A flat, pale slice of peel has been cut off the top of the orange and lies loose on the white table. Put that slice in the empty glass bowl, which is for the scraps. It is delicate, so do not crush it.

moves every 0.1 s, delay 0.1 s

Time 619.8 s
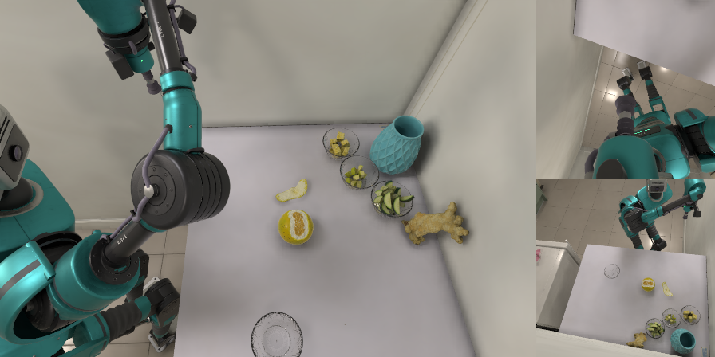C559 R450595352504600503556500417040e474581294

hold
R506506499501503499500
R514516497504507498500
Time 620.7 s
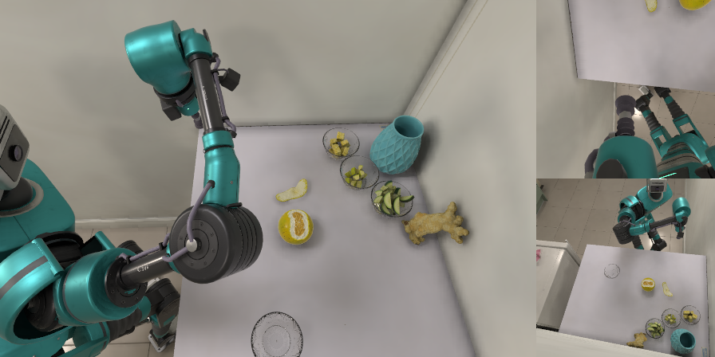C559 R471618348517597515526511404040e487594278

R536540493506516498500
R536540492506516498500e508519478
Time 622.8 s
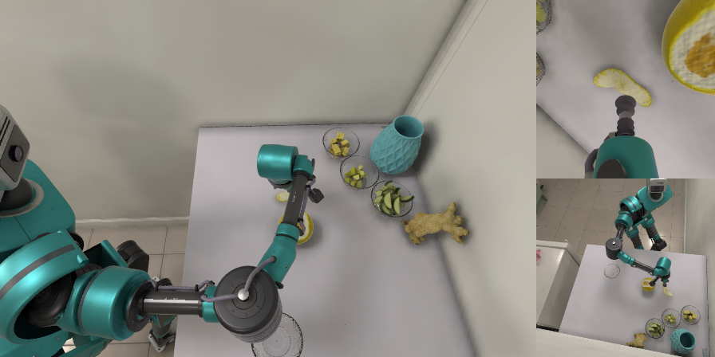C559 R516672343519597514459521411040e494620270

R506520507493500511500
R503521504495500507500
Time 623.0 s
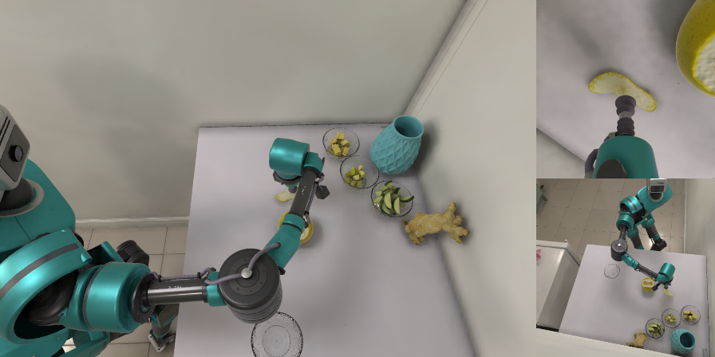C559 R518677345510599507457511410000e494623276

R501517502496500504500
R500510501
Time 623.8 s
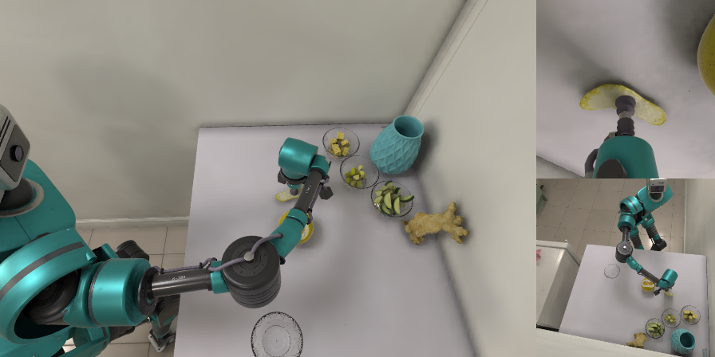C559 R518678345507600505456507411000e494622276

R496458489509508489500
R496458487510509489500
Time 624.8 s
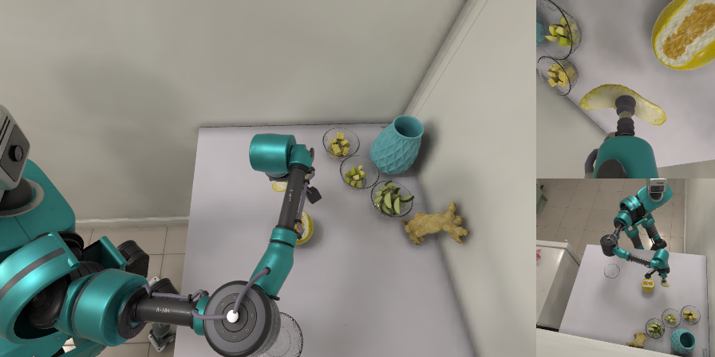C559 R516654339531593521447535423000e492614259

R497501469500506497500
R496502457499507497500
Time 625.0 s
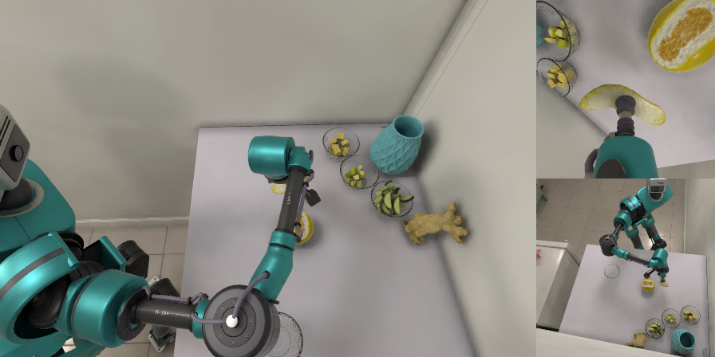C559 R515654334533592521446536424000e491615253

R495503450498508497500
R494503447498509497500
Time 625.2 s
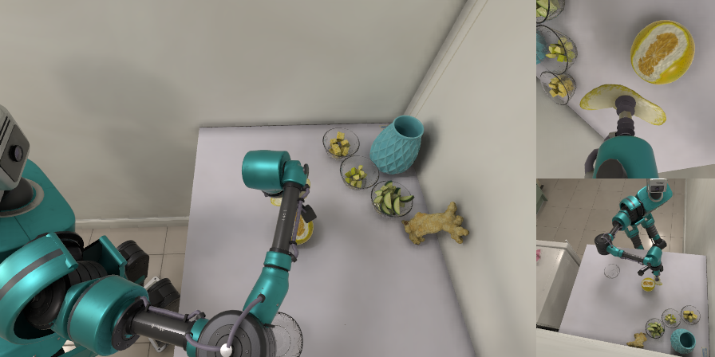C559 R514655324536591518442537427000e489617244

R494503445498510497500
R494502445498510497500
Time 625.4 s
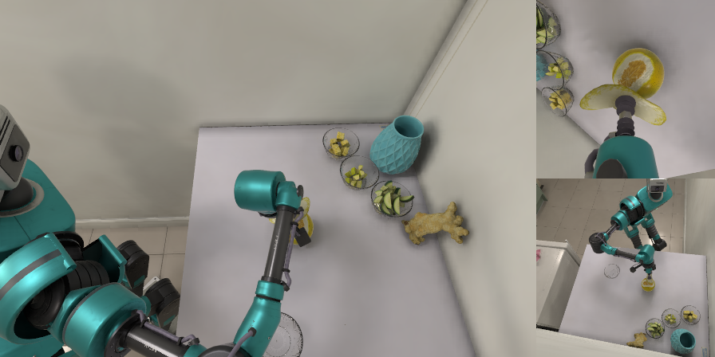C559 R513655312540591515438538431000e485621234

R494503446497510498500
R494504446496510498500
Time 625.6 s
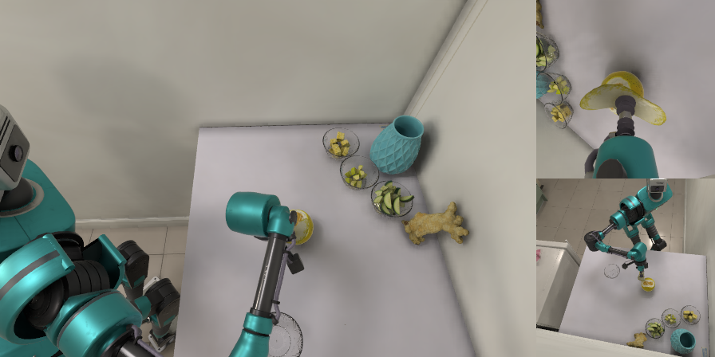C559 R512656300543590510434539435000e479626225

R494503445496510497500
R494503445496510496500
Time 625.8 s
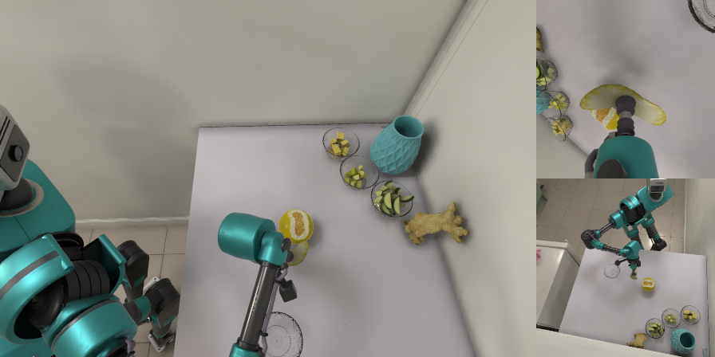C559 R510657288545589505430539440000e472631217

R494504446497510496500
R495504447497510495500e458514472
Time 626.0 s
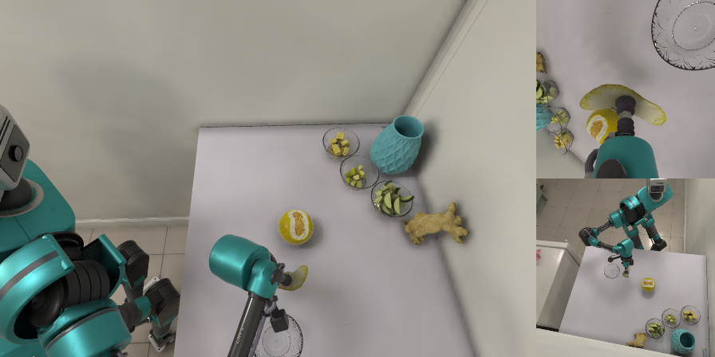C559 R509657276548587499427540444000e463635210

R495503449497509495500
R495502458497507496500
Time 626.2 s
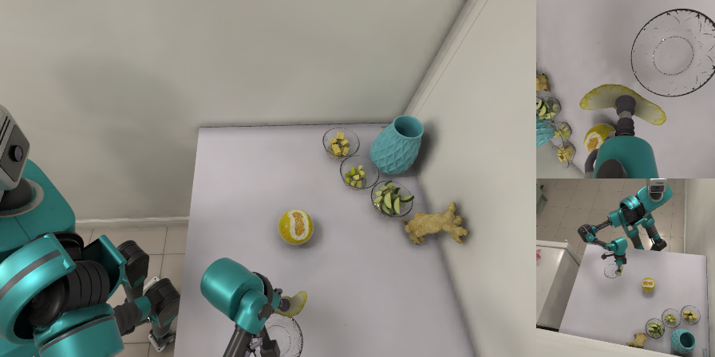C559 R508658264552585494425542449000e454638204

R497502470498505496500
R499501484
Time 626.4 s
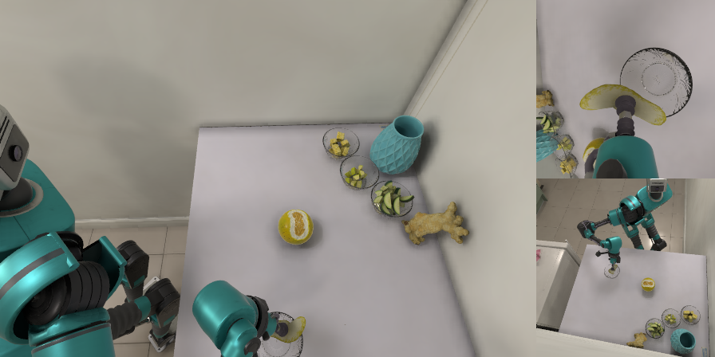C559 R507659256554584490424543451000e447639202

hold
hold
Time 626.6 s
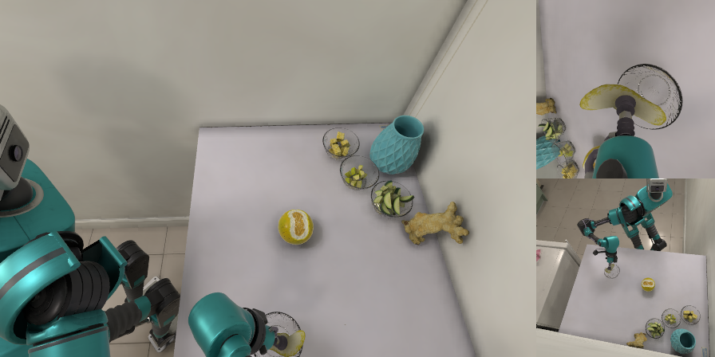C559 R507659253555583489424544452000e446640201

hold
R502510501
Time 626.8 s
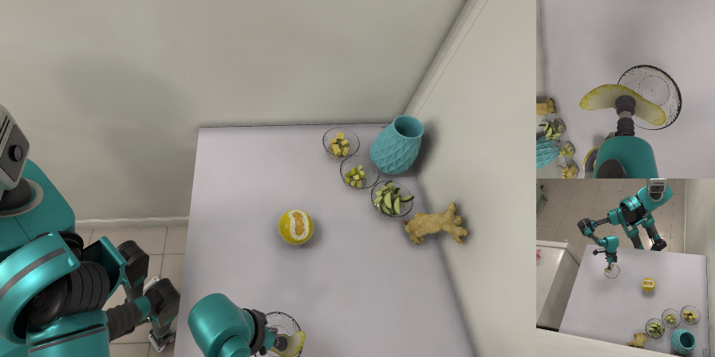C559 R507659254555583489424544452000e446640201

R504521501
R505524501e498504500
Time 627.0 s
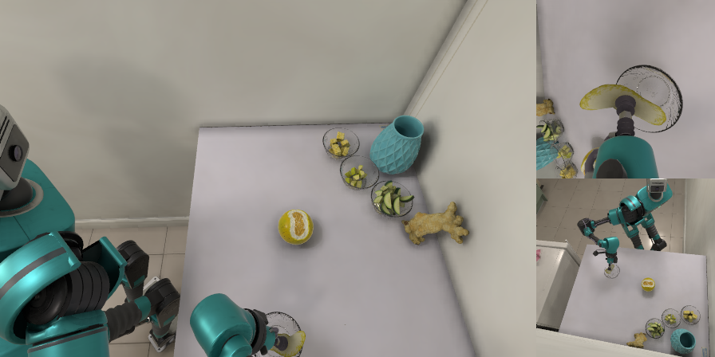C559 R508663254555583489424544452000e446639201

R504523501e498505500
R502520501
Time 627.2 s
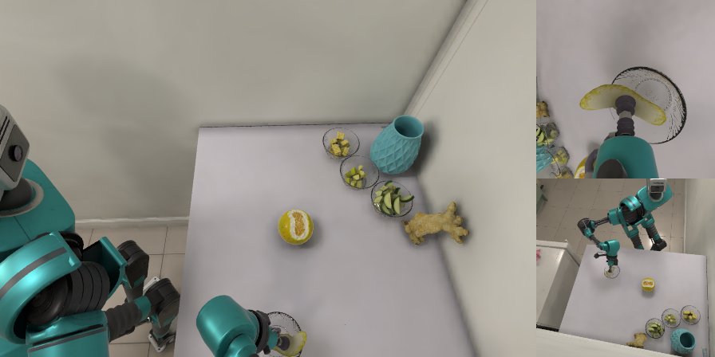C559 R509668254555583489424544452000e445641201

R501516500
R501511500
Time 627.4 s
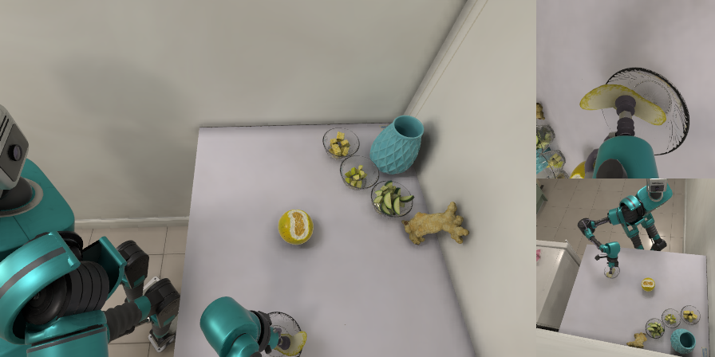C559 R509672254555583489424544452000e445641201

R500507500
R500504500
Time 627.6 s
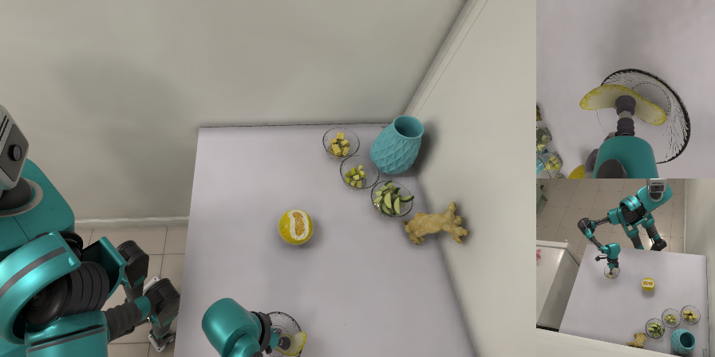C559 R509674254555583489424544452000e445641201

hold
hold
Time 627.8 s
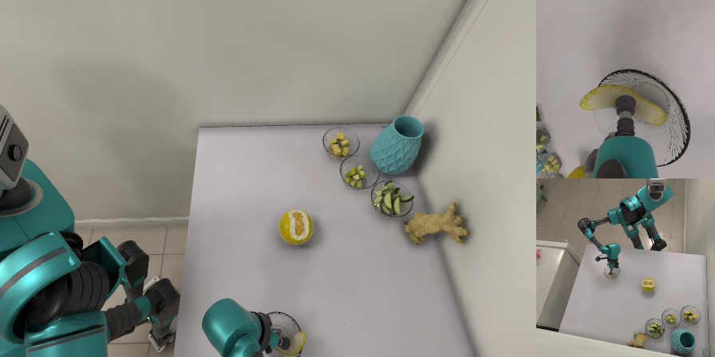C559 R509674254555583489424544452000e445641201

hold
R500500500500500500530
hold
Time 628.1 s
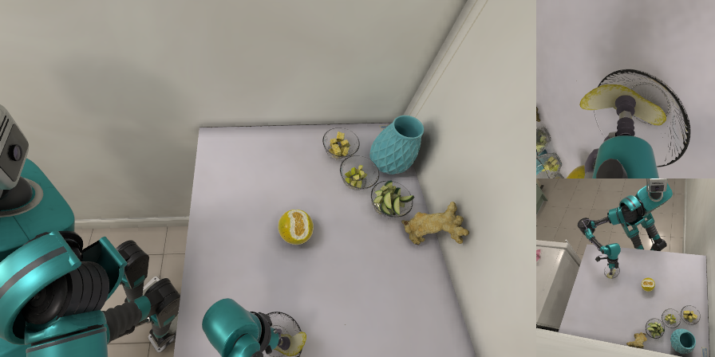C559 R509674254555583489424544452000e445641201

hold
hold
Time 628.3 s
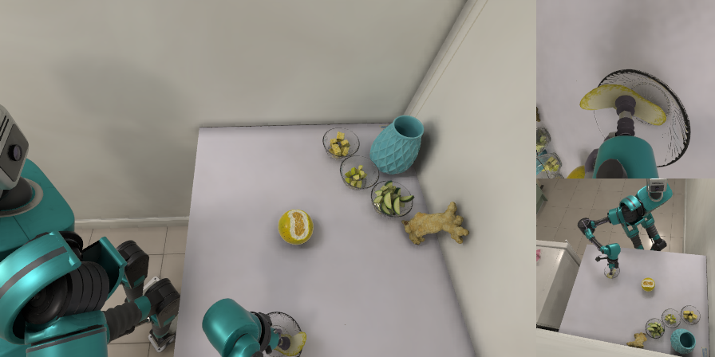C559 R509674254555583489424544452040e445641201

hold
hold
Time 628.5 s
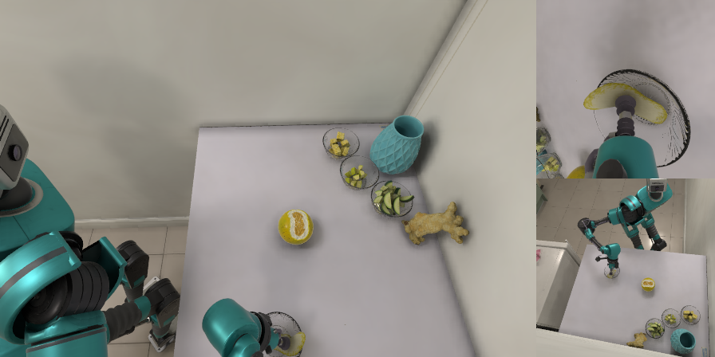C559 R509674254555583489424544452040e445641201

R499497500
R496493501
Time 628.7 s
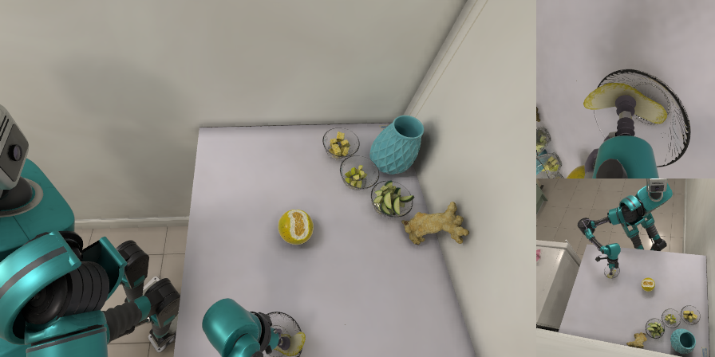C559 R509674254555583489424544452040e445641201

R492486502
R489477502e498502499
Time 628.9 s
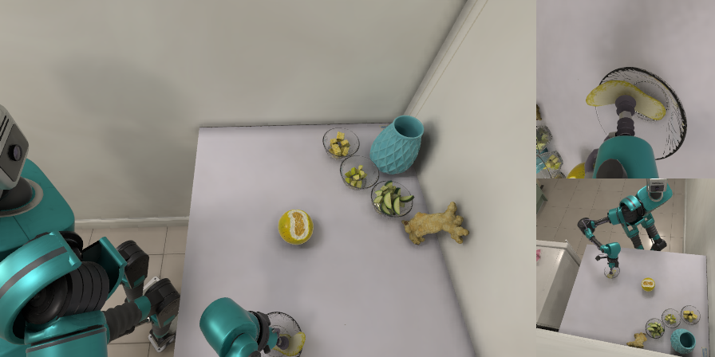C559 R507671255555583489424544452040e445640201

R487469502e501503501
R486462503501500501500e506497503
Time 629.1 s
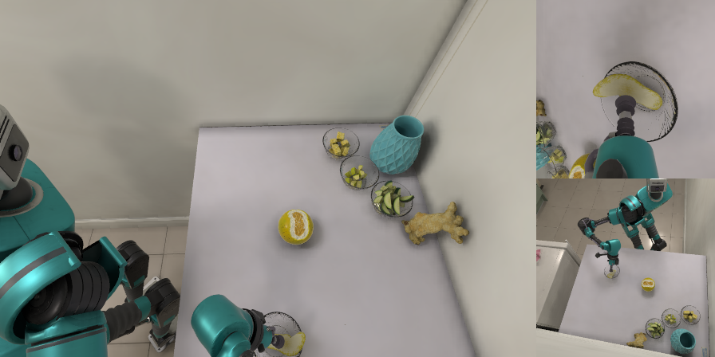C559 R504664255555583489424544452040e444641201

R486460503501500502500e507486500
R487462503e508478501
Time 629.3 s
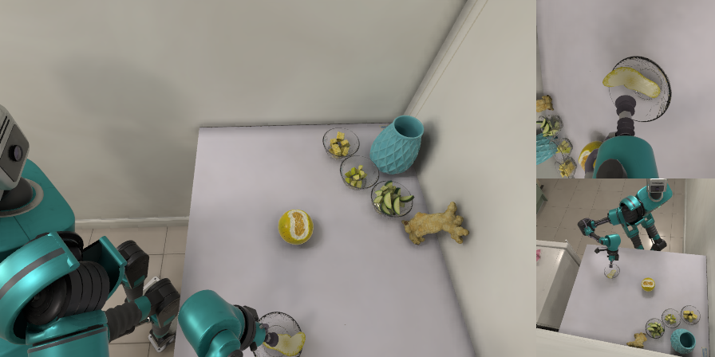C559 R501655255554584490424544453040e446638201

R489468503500500501500e507478501
R492477502e505482501
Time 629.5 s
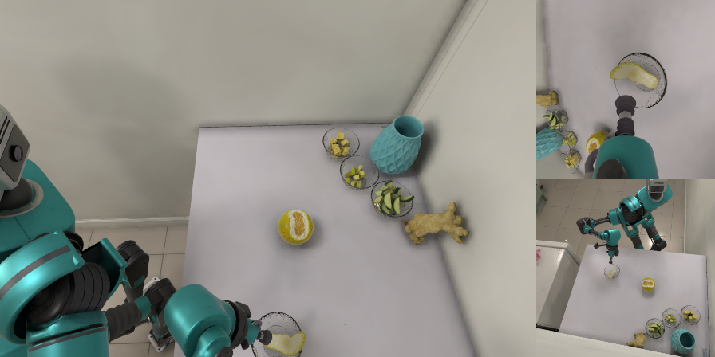C559 R499648256553584490423543453040e447634201

R496486501500500501500e503488501
R498494500
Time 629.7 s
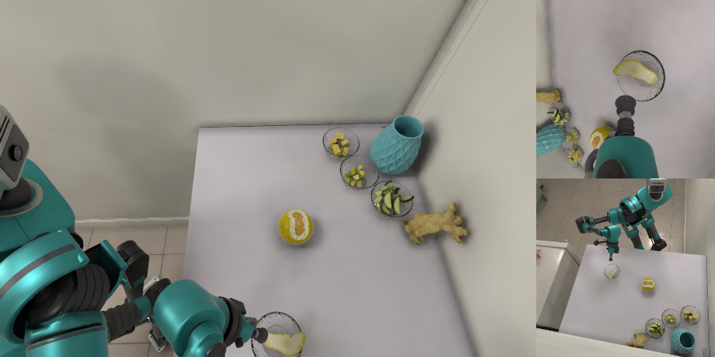C559 R498644256553584490423543453040e448631201

hold
R500500500
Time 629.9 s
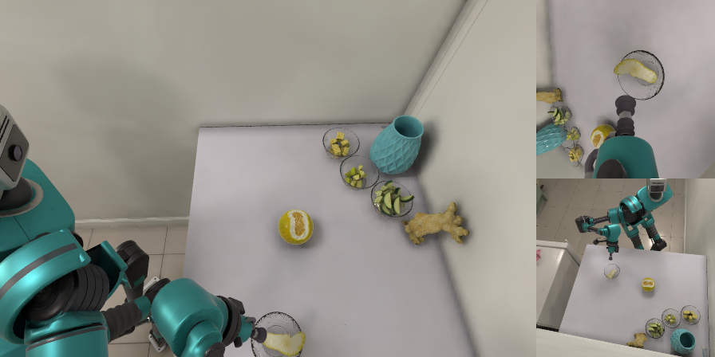C559 R497644256553584490423542453040e448631201

hold
hold
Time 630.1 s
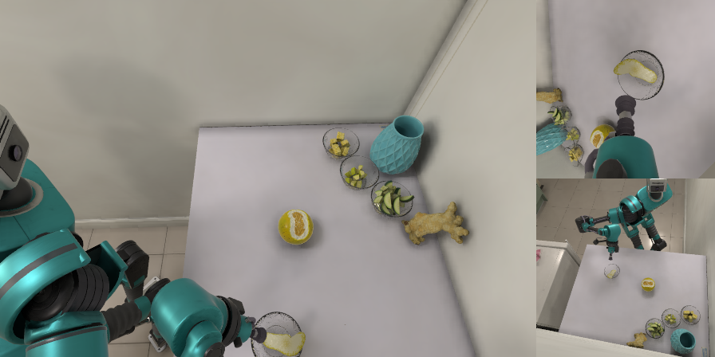C559 R497644256553584490423542453040e448631201

hold
hold
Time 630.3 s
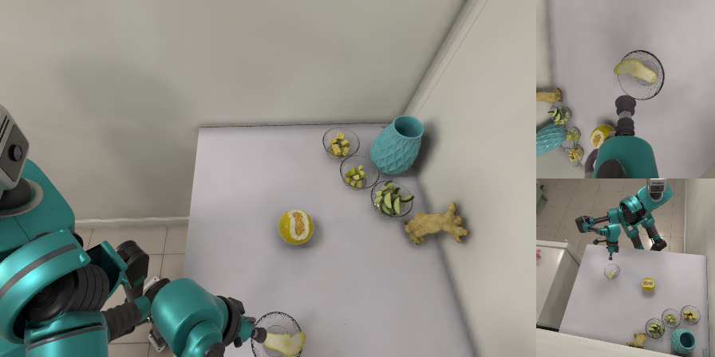C559 R497644256553584490423542453040e448631201

hold
hold
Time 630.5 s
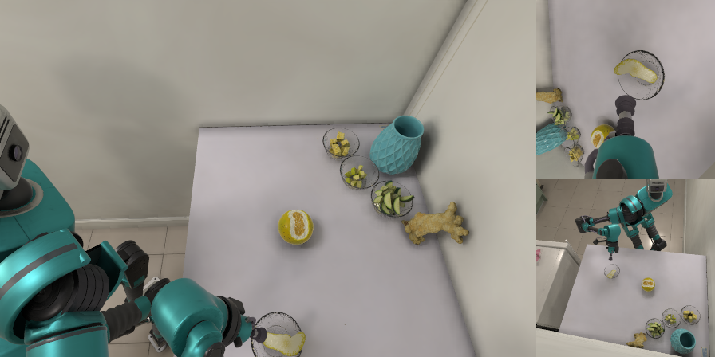C559 R497644256553584490423542453040e448631201

done
